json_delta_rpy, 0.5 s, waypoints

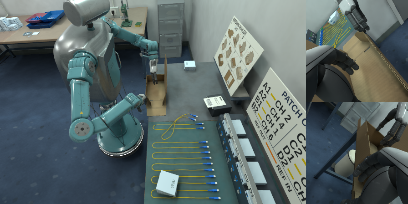R 314 -186 834, 3 10 -99, 29 95 10, 50, tips 15 15 124, 21 80 125, 4 79 126. L 394 42 878, 7 1 -100, -9 100 0, 81, tips 15 1 124, 21 -94 125, 4 -95 125. Base. Camera 456 -878 1621, -7 68 -73, 100 2 -7

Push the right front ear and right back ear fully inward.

{"right": {"position": {"x": 0.1, "y": 0.3, "z": -0.8}, "rotation": {"roll": -0.1, "pitch": 0.0, "yaw": 0.0}, "grip": 0.54, "thumb": {"thumb_x": 0.1, "thumb_y": -1.9, "thumb_z": 0.0}, "index": {"index_x": 0.0, "index_y": 0.9, "index_z": 0.0}, "middle": {"middle_x": 0.0, "middle_y": 0.4, "middle_z": 0.2}}, "left": {"position": {"x": 3.4, "y": -9.9, "z": -53.5}, "rotation": {"roll": -0.2, "pitch": -0.1, "yaw": 0.0}, "grip": 0.83, "thumb": {"thumb_x": 0.1, "thumb_y": -0.1, "thumb_z": 0.0}, "index": {"index_x": -0.3, "index_y": 0.7, "index_z": 0.0}, "middle": {"middle_x": 0.2, "middle_y": 0.5, "middle_z": 0.6}}, "base": {"forward": 0.2, "left": 0.0, "turn_left": 0.0}}
